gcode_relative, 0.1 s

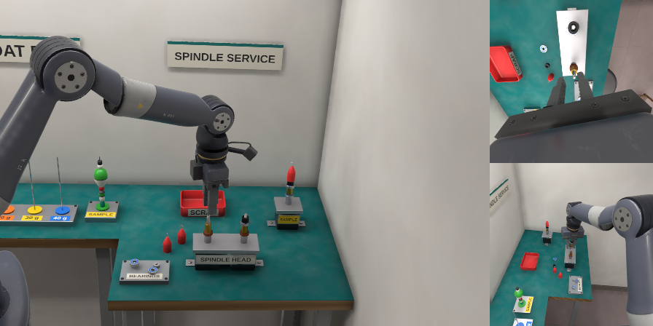R 586 85 163, -1 0 -100, -5 -100 0, 26. Base. Camera 186 -1042 921, 34 81 -48, 93 -36 6

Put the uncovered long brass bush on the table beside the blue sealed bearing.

G91 G1 X-0.9 Y0.3 Z-14.0
